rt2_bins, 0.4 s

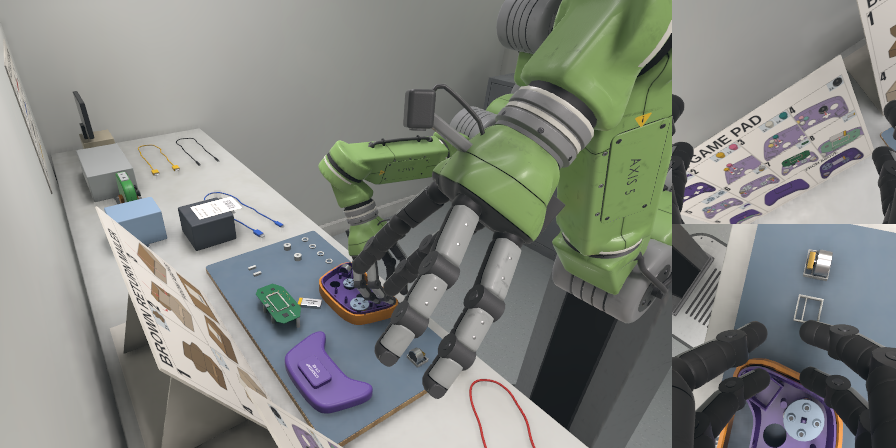R 411 -8 91, -26 38 -89, 83 56 -1, 21, tips 18 -18 147, 18 18 146, -18 19 147, -18 -18 146. L 554 361 401, 64 12 -76, -16 -94 -29, 126, tips 18 74 147, 18 -74 147, -18 -74 147, -18 74 147. Base. Camera 654 596 622, -19 -84 -51, -98 22 0

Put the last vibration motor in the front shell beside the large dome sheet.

0 112 193 124 132 131 97 214 128 128 128 128 128 128 128 128 128 128 128 128 128 128 128 128 128 128 0 128 128 128 128 128 128 128 128 128 128 128 128 128 128 128
